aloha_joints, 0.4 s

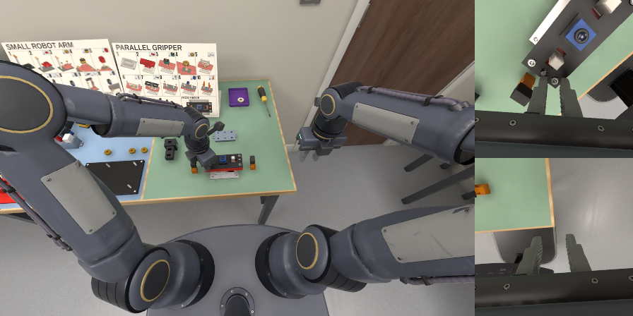R joints 14 1 18 120 -23 62 15, 337 -248 172, 0 0 -100, 0 -100 0, 32. L joints -15 31 9 115 -32 47 -6, 385 87 76, 0 0 -100, -81 -59 0, 16. Torso joints 432. Base. Head -4 58. Camera 41 -5 671, 53 -4 -85, -7 -100 0
[-0.270, 0.540, 0.154, 2.004, -0.559, 0.827, -0.104, 0.15, 0.245, 0.022, 0.309, 2.086, -0.408, 1.090, 0.261, 0.29, 0.432, 0.000, 0.000, 0.000, -0.071, 1.014]

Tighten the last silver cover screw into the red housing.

[-0.455, 0.537, -0.060, 2.006, -0.414, 0.779, 0.709, 0.15, 0.245, 0.022, 0.309, 2.086, -0.408, 1.090, 0.261, 0.29, 0.432, 0.000, 0.000, 0.000, -0.072, 1.013]
